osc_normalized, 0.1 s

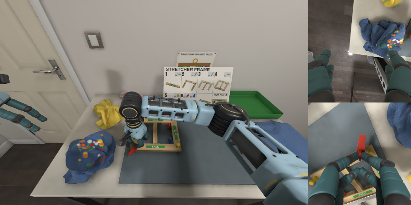R 405 25 891, 0 1 -100, 59 80 0, 0, tips 19 -7 131, 19 9 132, -19 5 130, -19 -5 130. L 399 373 1082, 0 0 -100, 0 -100 0, 112, tips 19 66 131, 19 -66 131, -19 -66 131, -19 66 131. Base. Camera 136 -10 1357, 74 -11 -66, -14 -99 0

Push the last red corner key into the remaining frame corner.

[0.082, -0.013, -0.006, -0.003, -0.001, 0.119, 1.00, 0.000, 0.000, 0.000, 0.000, 0.000, 0.000, 0.000, 0.000, 0.000, 0.000, 0.000, 0.000, 0.000, 0.000, 0.000, 0.000, 0.000, 0.000, -1.00, 0.000, 0.000, 0.000, 0.000, 0.000, 0.000, 0.000, 0.000, 0.000, 0.000, 0.000, 0.000, 0.000, 0.000, 0.000]
